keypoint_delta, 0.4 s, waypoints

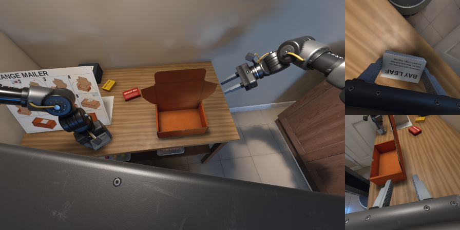R 244 503 439, -80 59 -9, -10 2 100, 46. L -355 660 236, 0 100 -1, -81 -1 -59, 84. Base. Head 8 60. Camera 1476, 0 87 50, 100 0 0

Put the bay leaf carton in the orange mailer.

R500500500 L504467501507499499493499502 B500500500 E499500
